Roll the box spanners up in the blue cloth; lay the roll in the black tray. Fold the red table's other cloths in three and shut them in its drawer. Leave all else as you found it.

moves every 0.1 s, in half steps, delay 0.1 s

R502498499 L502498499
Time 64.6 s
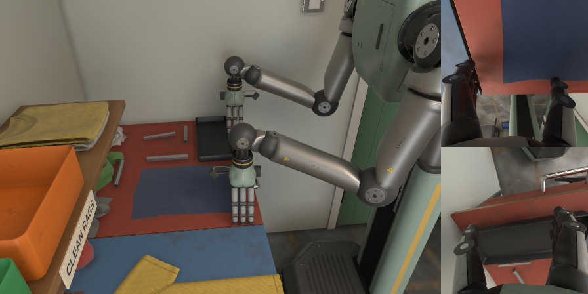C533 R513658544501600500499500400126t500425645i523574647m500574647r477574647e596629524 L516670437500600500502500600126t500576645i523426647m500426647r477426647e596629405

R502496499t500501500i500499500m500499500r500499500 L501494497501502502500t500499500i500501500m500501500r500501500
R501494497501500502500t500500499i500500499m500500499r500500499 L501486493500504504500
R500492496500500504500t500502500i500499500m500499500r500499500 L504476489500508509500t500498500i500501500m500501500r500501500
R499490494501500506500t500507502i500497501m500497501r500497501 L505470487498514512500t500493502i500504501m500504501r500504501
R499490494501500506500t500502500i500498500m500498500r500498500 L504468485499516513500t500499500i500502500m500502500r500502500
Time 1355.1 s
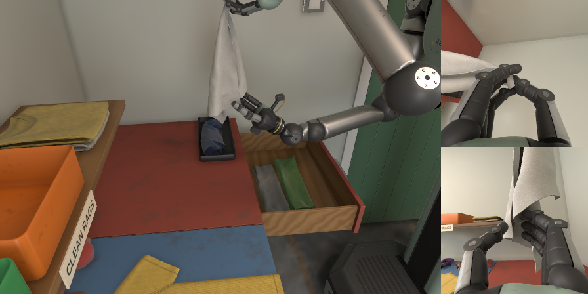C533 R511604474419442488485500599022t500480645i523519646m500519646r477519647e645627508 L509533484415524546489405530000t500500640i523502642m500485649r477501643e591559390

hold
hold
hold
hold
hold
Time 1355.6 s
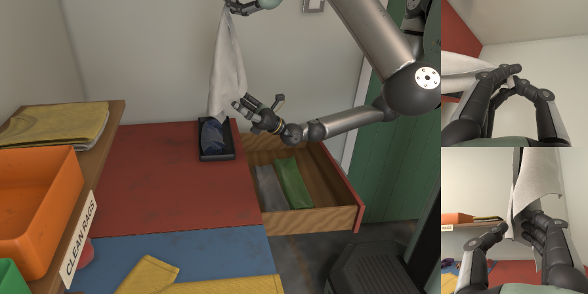C533 R511604474419442488485500599022t500480645i523519646m500519646r477519647e645627508 L509533484415524546489405530000t500500640i523502642m500485649r477501643e591559390

hold
hold
hold
hold
hold
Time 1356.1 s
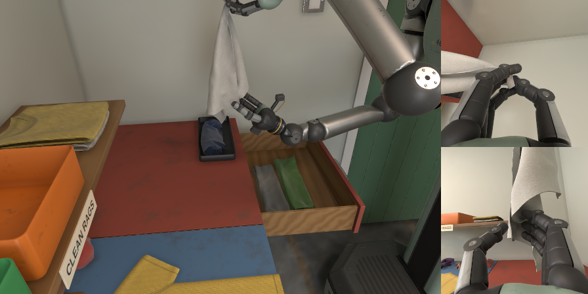C533 R511604474419442488485500599022t500480645i523519646m500519646r477519647e645627508 L509533484415524546489405530000t500500640i523502642m500485649r477501643e591559390

hold
hold
hold
hold
hold
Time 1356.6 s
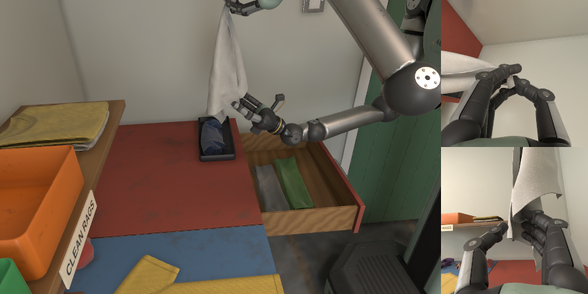C533 R511604474419442488485500599022t500480645i523519646m500519646r477519647e645627508 L509533484415524546489405530000t500500640i523502642m500485649r477501643e591559390

hold
hold
hold
hold
hold
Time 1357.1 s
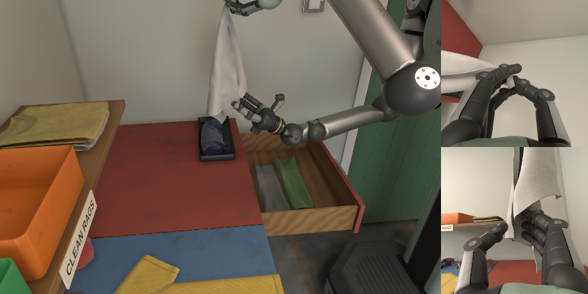C533 R511604474419442488485500599022t500480645i523519646m500519646r477519647e645627508 L509533484415524546489405530000t500500640i523502642m500485649r477501643e591559390

hold
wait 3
R503502501
R501504502t500503499i500499500m500499500r500498499
Rt500501500r500499500
R502500499t500503500i500496500m500497500r500497500
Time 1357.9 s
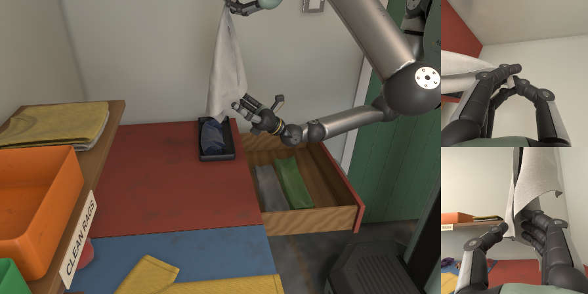C533 R511605475419442488485500599021t500480644i523519646m500519646r477519646e645627508 L509533484415524546489405530000t500500640i523502642m500485649r477501643e591559390

R502500499t500504499i500498500m500498500r500498500
Rt500500501i500500501m500500501r500499500
Rt500502500i500498500m500497500r500497500
Rt500502500m500498500r500498500
Rt500510496i500494498m500494498r500494498
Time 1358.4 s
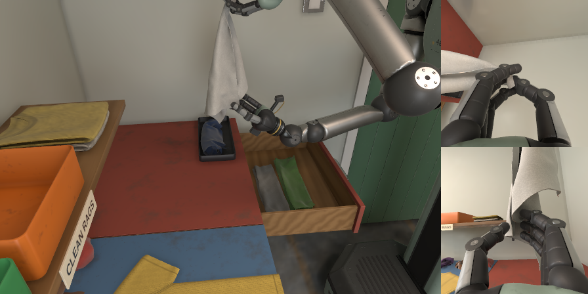C533 R511605475419442488485500599015t500483644i523516647m500516647r477515646e645627508 L509533484415524546489405530000t500500640i523502642m500485649r477501643e591559390

Rt500502500i500497500m500498500r500498500
Rt500504499i500498499m500497499r500498499
Rt500508497i500495499m500495499r500495499
Rt500514493i500492497m500492497r500492497
Rt500514493i500492497m500492497r500492497
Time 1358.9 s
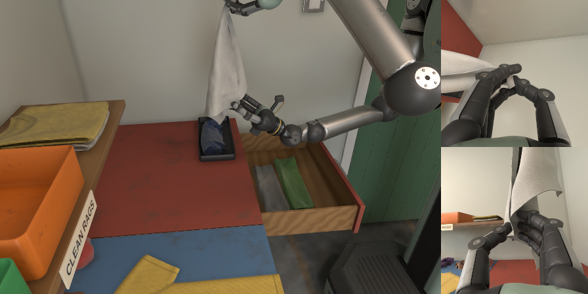C533 R511605475419442488485500599002t500491642i523511645m500511645r477511645e645627508 L509533484415524546489405530000t500500640i523502642m500485649r477501643e591559390

Rt500510496i500494498m500493498r500494498
hold
Rt500508497i500498500r500498500
Rt500508496i500498500m500491497r500498500
Rt500509496i500498500m500490497r500498500
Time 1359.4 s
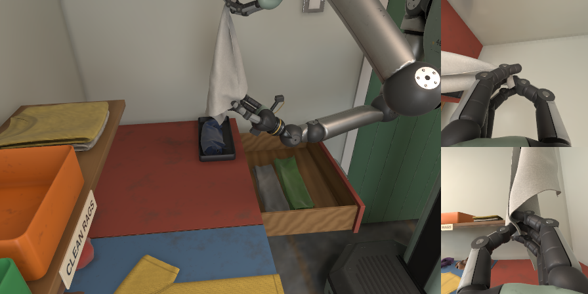C533 R511605475419442488485500599000t500496641i523504643m500512646r477503643e645627508 L509533484415524546489405530000t500500640i523502642m500485649r477501643e591559390

Ri500498500r500498500
Ri500498500m500489497
Rt500509495i500498499m500488496r500498500
Ri500498499
Rt500510495i500498499
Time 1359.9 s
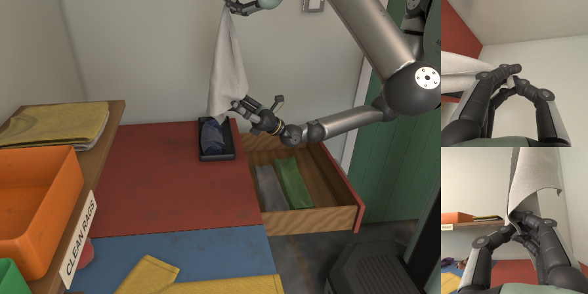C533 R511605475419442488485500599000t500496641i523502643m500512647r477501643e645627508 L509533484415524546489405530000t500500640i523502642m500485649r477501643e591559390

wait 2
Ri500498500m500487496r500499500
hold
Rt500510495
Ri500498499
Rt500511494m500486495r500499500
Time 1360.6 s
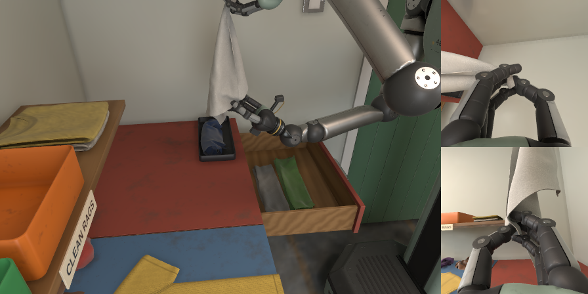C533 R511605475419442488485500599000t500497641i523501643m500512647r477500643e645627508 L509533484415524546489405530000t500500640i523502642m500485649r477501643e591559390

hold
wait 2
Ri500498500
R503498503 L504498499502500499500
R504498507502502499500 L505500496505500496500
R507500510505502496500r500499500 L508502493510496493500
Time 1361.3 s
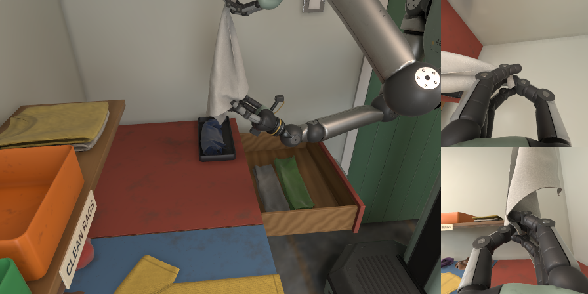C533 R511605475419442488485500599000t500497642i523500643m500512647r477499643e645627508 L509533484415524546489405529000t500500640i523502642m500485649r477501643e591559390

R508500512508504493500 L510504493514494491500
R509500514510506491500t500511494 L512504492518494490500
R509502516512506490500 L513506489521492487500e506528511
R509502516512504490500 L513506488520492485500
R510500518510504491500t500511494 L511506488520492485500
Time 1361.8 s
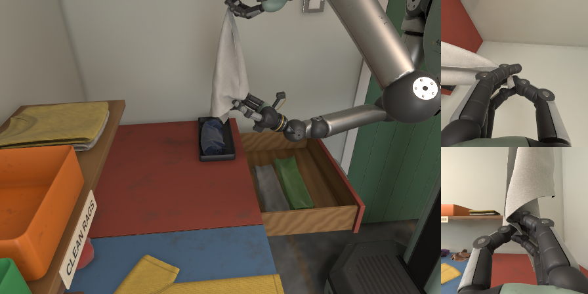C533 R513606479414450487489492599000t500497642i523499643m500512647r477498643e650628512 L511535481415526545477403513000t500500640i523502642m500485649r477501643e592565392

R510502518510506491500 L512506490521492487500
R510502518512506490500 L513508489521492487500
R510502518512506490500t500511494m500485494 L513506488521492487500
R508500518512506490500 L513508488520492485500
R508500518512506490500 L513506489520492485500
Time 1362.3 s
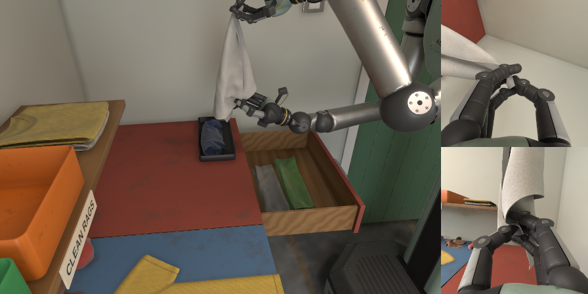C533 R514607483410459486493484598000t500498642i523499643m500512648r477498643e655629515 L514537478415528545466406494000t500500640i523502642m500485649r477501643e593570394

R510500518510506491500 L513508489521492487500
R510500518510506491500 L513508488521490487500
R510500518512504492500 L513510489522490485500
R510500518514504491500 L513508489521490487500
R510498520514504491500 L512512490521490487500e510528518
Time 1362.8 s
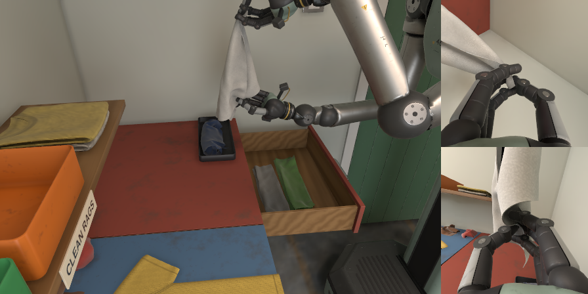C533 R516608489406469487496473596000t500498642i523499643m500512648r477498643e659630519 L517540475415530543454416470000t500500640i523502642m500485649r477501643e596577398

R510498520512504492500 L513512489521490487500
R510498518512504492500 L513510489521492487500
R510498518512504492500i500499499 L513508489521490487500
R510498518514502491500 L513510489520490485500
R510498518514502491500 L513510489520490485500
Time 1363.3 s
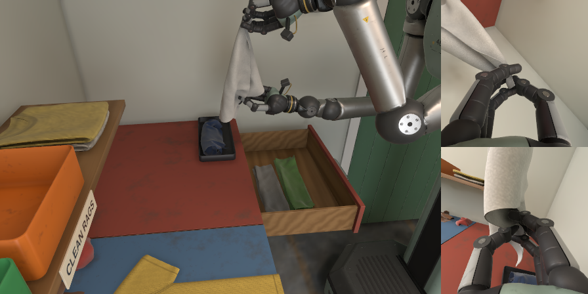C533 R518608494403479487496461592000t500498642i523498643m500512648r477498643e663630524 L519544472415532542449430450000t500500640i523502642m500485649r477501643e598583405

R510498518513504494500 L512512490519490488500
R510498518513504494500 L512510490519490488500
R510496518514504491500 L513512488521490487500r500501500
R510496518514502491500 L513512489521490487500
R509496516512502492500 L513514489521490487500e506510505
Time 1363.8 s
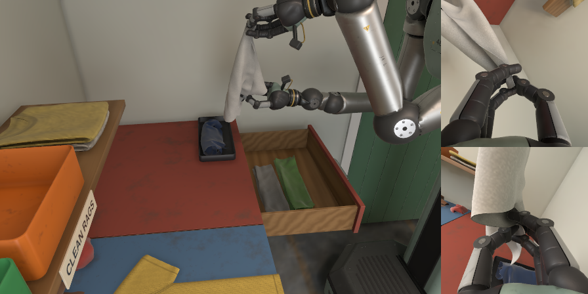C533 R520608499402487488496451587000t500498641i523498642m500512648r477498643e664630527 L522547469416535541446446435000t500500640i523502642m500485649r477501643e600587410

R510496518512502492500 L514512491521490487500e502506493
R509494516515500493500 L512512490521490487500e498498473
R509494516515500493500e498496528 L512514490521488487500e491486444
R509494516515502493500e498498526 L513514488519488488500e487478433
R511494515514502491500e498498521 L513514488521490487500e490480442
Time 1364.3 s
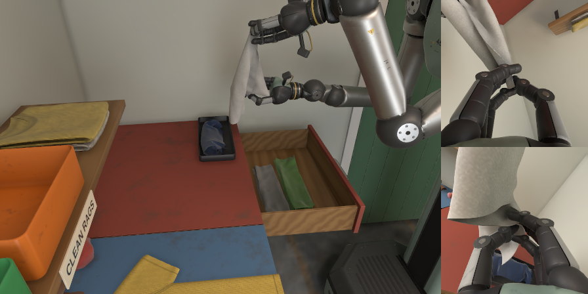C533 R522608504401496488492440579000t500498641i523498642m500512648r477498643e666630535 L525552467416537539449469419000t500500640i523502642m500485649r477502643e600586402

R511494515514502491500e500498519 L513514489521490487500e495484451
R510494518515500493500e499498517 L514514491521490487500e498486459
R510494518513500494500e499496517 L512512492521490487500e500490466
R511494515512500492500e497496518 L512514492521490487500e502494472
R511494513514500491500e496496520 L512516492521488487500e502496474
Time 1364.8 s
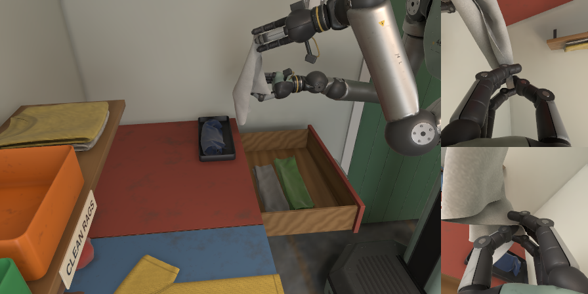C533 R525607509401505489488431571000t500498641i523498642m500512648r477498643e666629540 L527557465416539538455492411000t500500640i523502642m500485649r477502643e599583391

R511492513515500493500 L512516492521488487500e503498476
R509490516515500493500 L513516494521490487500e504498480
R509492516515498493500 L513516494519490488500e502500480
R511492513515498493500 L513516494519488488500e501498483
R511492513515498493500 L512516492521488487500e505498482
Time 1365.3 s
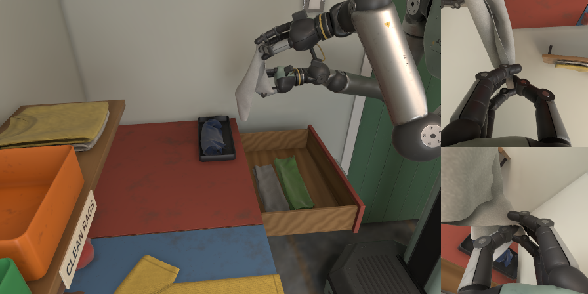C533 R526606513401513489483423562000t500498641i523498642m500512648r477498643e666628545 L530561463417541538464513407000t500499640i523502642m500485649r477502643e600582387

R511490513515498493500 L512514492522488489500e505498477
R511492513512500492500 L513514494520488490500e503494476
R508492512512500492500 L513514494520488490500e502488474
R507492510511498494500 L510512493516490491500e503488476
R507494508509498495500 L508510493512494492500e502492480
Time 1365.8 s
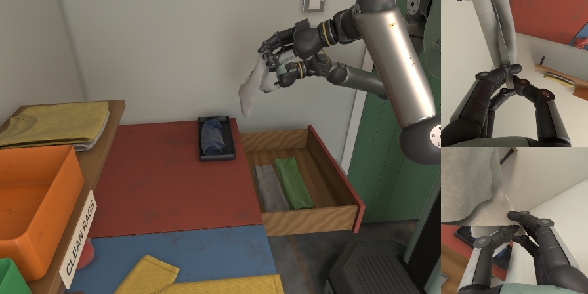C533 R529605517403521490477417551000t500498641i523498642m500512648r477498643e665626551 L532566462417543536478534409000t500499640i523502642m500485649r477502643e601581381

R506496506 L508506498509496495500e502494487
R503496503502500499500
hold
hold
hold
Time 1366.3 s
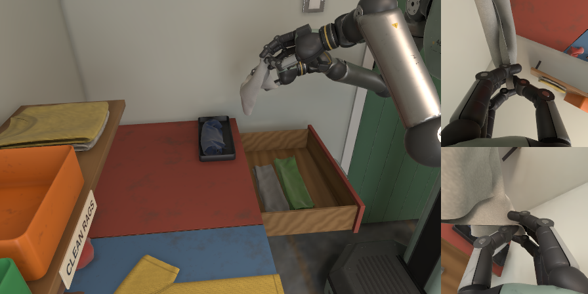C533 R529604519403523490475416548000t500498641i523498642m500512648r477498643e664625554 L533568461418544536482541410000t500499640i523502642m500485649r477502643e601579378

hold
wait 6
R504500499
Re503490497 Le507502496
Re506480494 L504500499e514500491
Re508472493 L503500497e519498488
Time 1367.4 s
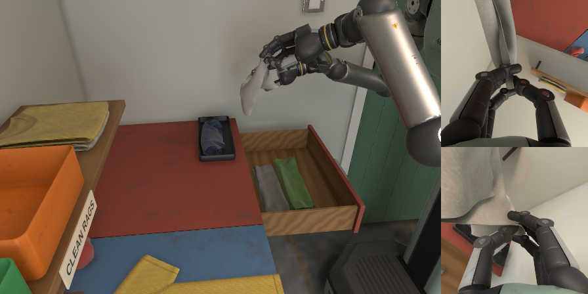C533 R529604519403523490475416548000t500498641i523498642m500512648r477498643e665623553 L533568461418544536482541410000t500499640i523502642m500485649r477502643e602579377

Re511468494 Le522498485
R501500497e511464494 Le526494483
Re510462493 Le528492481
Re508464493 Le527488479
R502498499e506466494 Le523484478
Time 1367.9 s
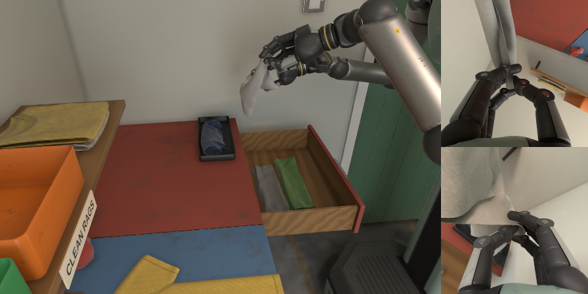C533 R529604518403523490475416548000t500498641i523498642m500512648r477498643e668615552 L533568461418544536483540410000t500499640i523502642m500485649r477502643e607577374

R502498499e505472494 L504496499e519484481
R504496499e503478495 Le514486485
Re501486497
L502498499
hold
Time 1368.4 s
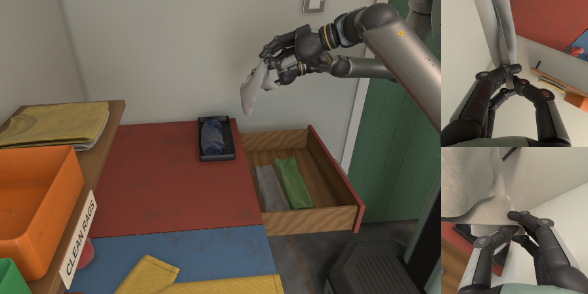C533 R529604518403523490475416548000t500498641i523498642m500512648r477498643e671608551 L533568461418544536482540410000t500499640i523502642m500485649r477502643e612574370

hold
hold
R502496499
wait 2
R505498503504500499500 L506504498504498499500
R506498505506500498500 L508512498508496498500
R508498506507500496500 L511518496511494494500
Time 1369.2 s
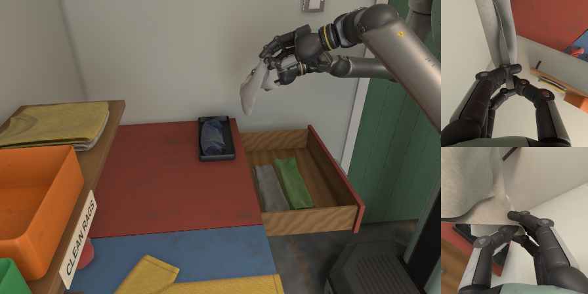C533 R530604519403524490474415547000t500498641i523498642m500512648r477498643e670608551 L533568461418544536483542411000t500499640i523502642m500485649r477502643e612574370

R511496507511500494500 L511518496517492493500
R511496507513498494500 L511522496518492492500
R511498507512498492500 L513526496520490491500
R511498509512498492500 L516528497520490491500
R513496508512500492500 L516526497520490491500
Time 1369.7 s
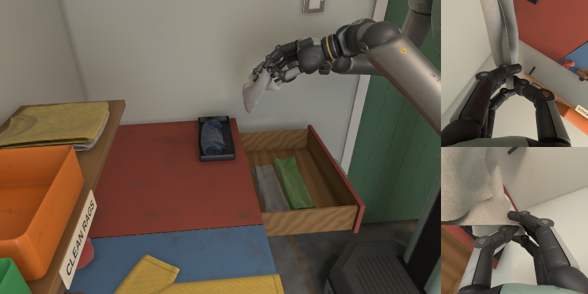C533 R532604521405530492469413538000t500498641i523498642m500512648r477498643e670607554 L536575460418544536493555417000t500499640i523502642m500485649r477502643e618580368

R513496508512500492500 L513526496520490491500
R511498509513498494500 L513528496520490491500
R511498509513498494500 L513528496520492491500
R511498509512498492500 L513526496521492493500
R509498508512498492500 L513528496518490492500t500492496
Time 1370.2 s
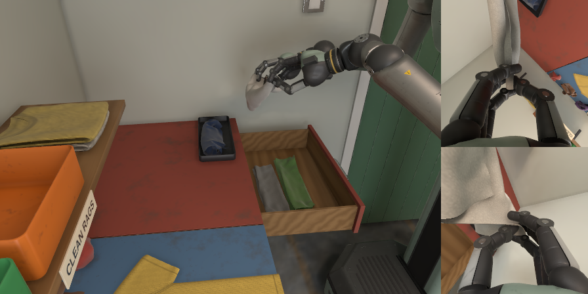C533 R535604524408538495462411526000t500498641i523498642m500512648r477498643e670605559 L539583460419544538506572430000t500499640i523502642m500485649r477502643e627586364

R506498506512498490500 L514530498518490492500
R506500505512498490500 L511528501517488488500
R506500506510498491500 L508528500517488486500
R506502505509496489500 L507528502514488485500t500492496
R506502505509496489500 L506530500514488485500
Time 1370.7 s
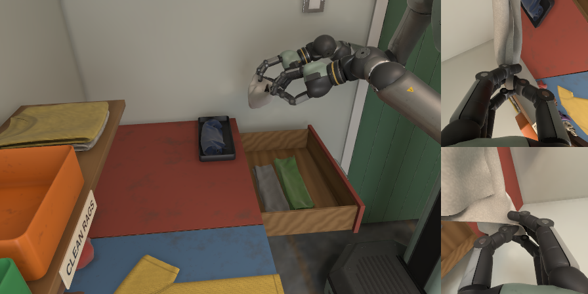C533 R536605525411545497455412517000t500498641i523498642m500512648r477498643e667604562 L542591460419546537520580443000t500499640i523502642m500485649r477502643e632590365

R506500505509496489500m500484494 L506530500514488485500m500519493e512516519
R506500505509498489500 L506530500514490483500e510516520
R506500505511498488500 L506528500514490483500
R504502505511496488500 L507530502514488485500i500501500
R504500505509496489500 L504528501512488486500t500491495
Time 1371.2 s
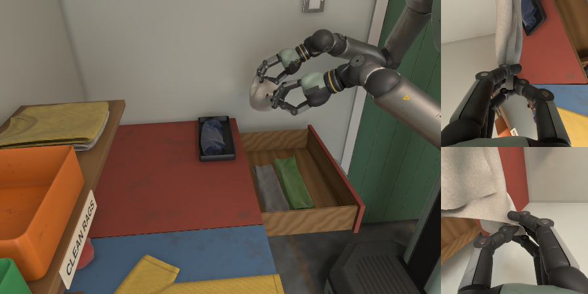C533 R537606527416555499445417508000t500499641i523498642m500513648r477498643e663603563 L543599460423554535537582457000t500499640i523502642m500485649r477502643e635595370

R505500503508498491500 L504524501512490486500
R505500503506498494500 L504518501509492489500
R505502503505498494500 L506516500506494492500r500501500
Rr500499500
hold
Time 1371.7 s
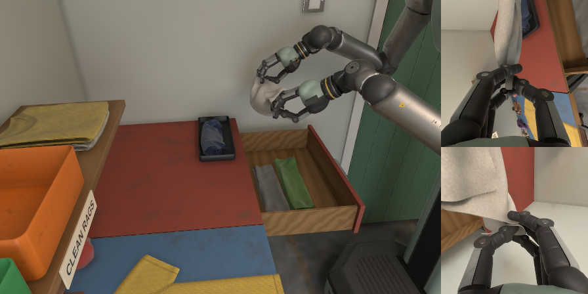C533 R538606529421561501439421501000t500499641i523498642m500513648r477498643e659606557 L543606460427559534550581468000t500499640i523503642m500485649r477502643e639599376

L501498497
hold
hold
hold
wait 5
R502484493497502503500e494500500 L501500502502500499500
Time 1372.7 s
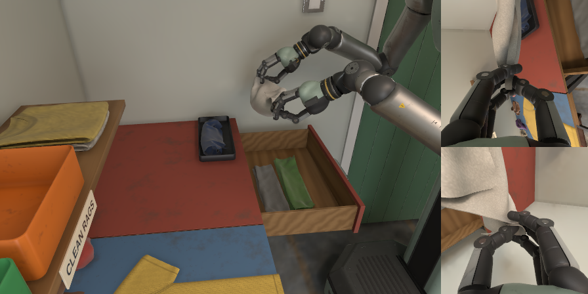C533 R538606529421561501439421501000t500499641i523498642m500513648r477497643e659606557 L543606460427559534550581469000t500499640i523503642m500485649r477503643e639599376

R502470487494502506500e495500497 L500502506
R502460480487504512500 L500502508502498499500
R504452478482506516500 L499502509503498497500
R503446476480506517500 L499504509
R502440474479508519500 L497504511503500497500
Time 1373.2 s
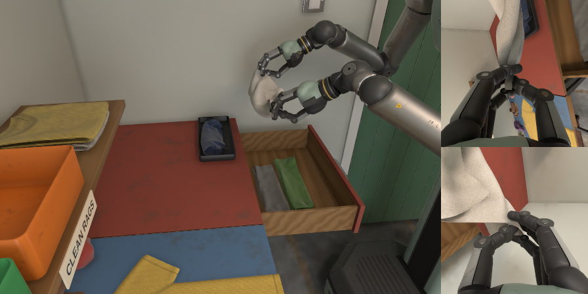C533 R537596524415552498448416514000t500499641i523498642m500513648r477497643e660606557 L543608463427560534552580471000t500499640i523503642m500485649r477503643e638600378

R501438470479508521500 L497504511503498497500
R502440472479506521500 L497504511503498497500
R502440474479506519500e486498509 L497504511503498497500
R502440474479508519500e479500500 L497504511
R501444477481508519500 L497504509504500499500
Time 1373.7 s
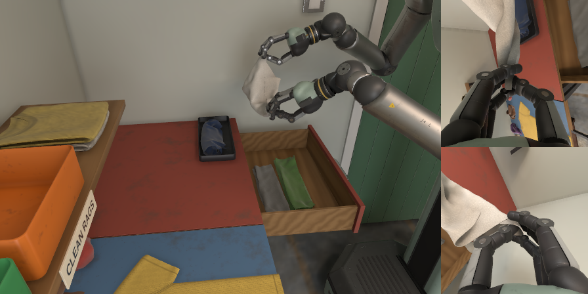C533 R537581517407537495463413532000t500499641i523498642m500513648r477497643e659605559 L541609466429561535555579474000t500499640i523503642m500485649r477503643e637600381

R502450479483508518500 L497504509504500499500
R502458480486506515500 L500504506501498497500
R502468485490504509500 L500500506
R502480493495502506500 L501498502502500499500
R503492497499502503500
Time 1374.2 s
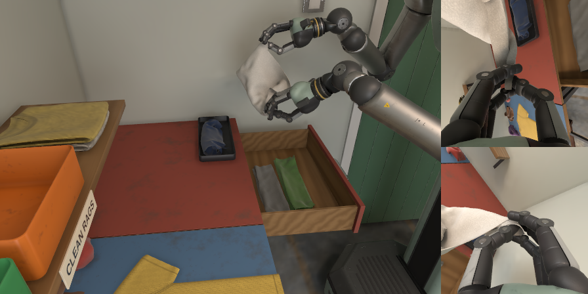C533 R537570512403525496476414545000t500499641i523498642m500513648r477497643e654607552 L540610468429561535556579475000t500499640i523503642m500485649r477503643e636601384

hold
hold
R502498499
hold
hold
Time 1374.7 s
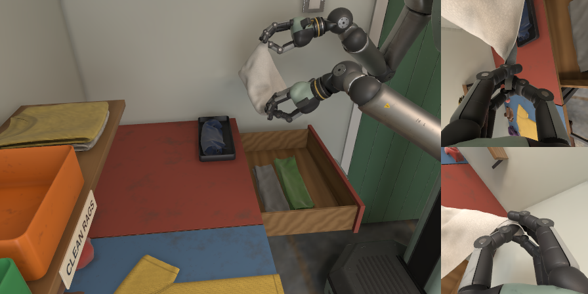C533 R537569512403524496477414546000t500499641i523498642m500513648r477497643e654608550 L540610468430561536556579476000t500499640i523503642m500485649r477503643e636601384

hold
hold
hold
hold
hold
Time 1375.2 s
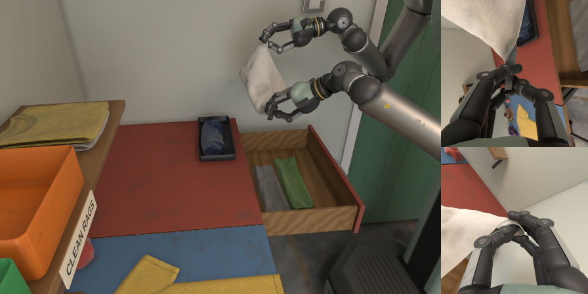C533 R537569512403524496477414546000t500499641i523498642m500513648r477497643e654608550 L540610468430561536556579476000t500499640i523503642m500485649r477503643e636601384

hold
hold
hold
hold
hold
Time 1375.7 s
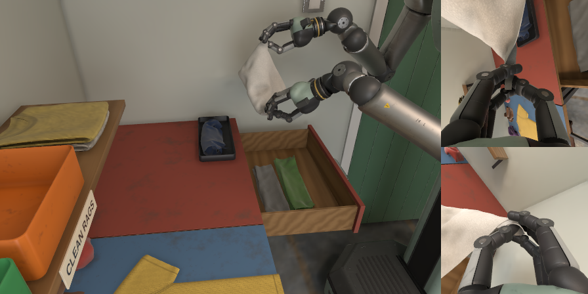C533 R537569512403524496477414546000t500499641i523498642m500513648r477497643e654608550 L540610468430561536556579476000t500499640i523503642m500485649r477503643e636601384

hold
hold
R496510501496500501500 L499486496499500503500
R489522506494500502500 L498470492499502504500
R482534510490500503500 L495458491498502507500
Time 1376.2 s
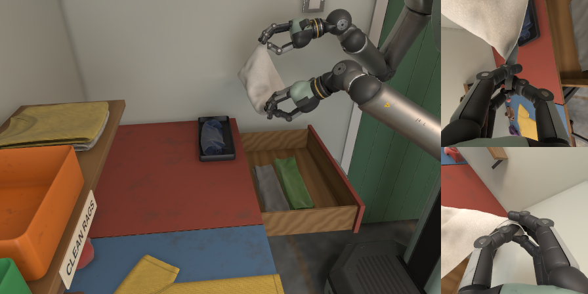C533 R536571512403524496477415547000t500499641i523498642m500513648r477497643e654608551 L540608467429561536555580475000t500499640i523503642m500485649r477503643e636601384

R478538511487502504500 L494452489497504509500
R476546512487502504500 L492446488497504509500
R474548510485502505500 L491440486497504511500e482490503
R472548511485502505500 L491438486497504511500e482488502
R473546506485500505500 L491438484497506511500e481490506
